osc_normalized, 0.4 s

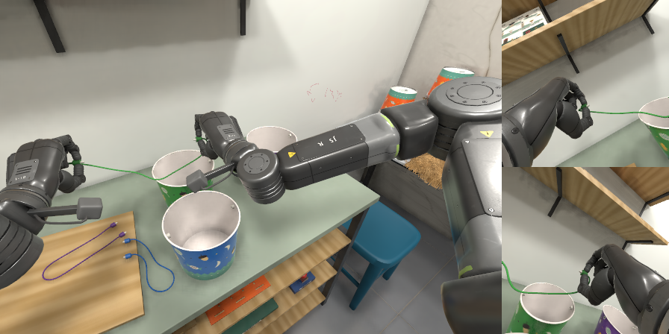R 569 -121 284, 77 21 -60, 61 0 79, 0, tips 19 36 106, 19 55 108, 7 45 62, -10 43 56, -22 42 51. L 569 118 284, 77 -20 -60, -62 0 -79, 0, tips 18 -36 105, 19 -56 107, 6 -45 63, -10 -42 56, -22 -42 51. Base. Camera 89 -35 567, 72 -33 -61, -40 -92 1

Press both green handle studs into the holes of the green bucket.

[0.001, 0.002, 0.000, 0.000, 0.000, 0.000, 1.00, 0.000, 0.000, 0.000, 0.000, 0.000, 0.000, 0.000, 0.000, 0.000, 0.000, 0.000, 0.000, 0.000, 0.000, 0.000, 0.001, 0.002, -0.001, 0.000, 0.000, 0.000, 1.00, 0.000, 0.000, 0.000, 0.000, 0.000, 0.000, 0.000, 0.000, 0.000, 0.000, 0.000, 0.000, 0.000, 0.000, 0.000, 0.000, -0.002, -0.006]
